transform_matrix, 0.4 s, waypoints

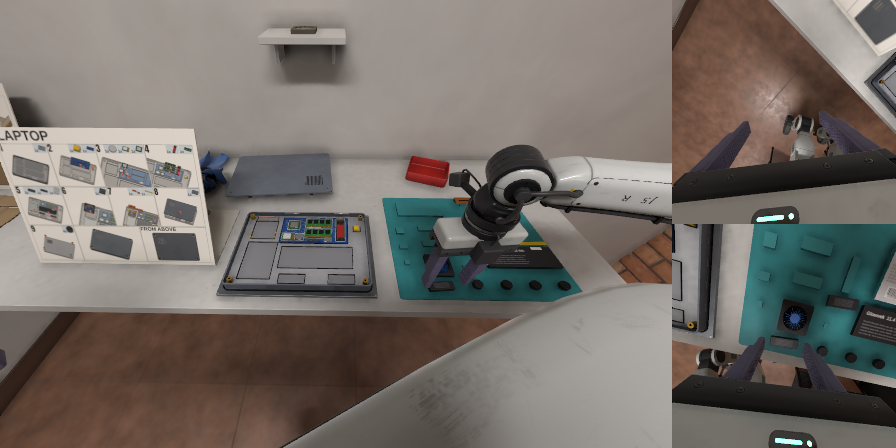R 274 -343 840, 0 0 -100, -34 -94 0, 70. L 320 340 997, 0 0 -100, 42 -91 0, 128. Base. Head -24 47. Camera 143 -32 1272, 62 -28 -73, -41 -91 0
right matrix: 0.941 -0.338 0.002 0.274 -0.338 -0.941 -0.002 -0.343 0.003 0.001 -1.000 0.840; gripper: 0.070
left matrix: 0.908 0.419 0.000 0.320 0.419 -0.908 0.002 0.340 0.001 -0.002 -1.000 0.997; gripper: 0.128
base: 0.000 0.000 0.000
head: -0.420 0.819

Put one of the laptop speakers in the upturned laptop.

right matrix: 0.941 -0.338 0.001 0.274 -0.338 -0.941 -0.002 -0.343 0.002 0.001 -1.000 0.820
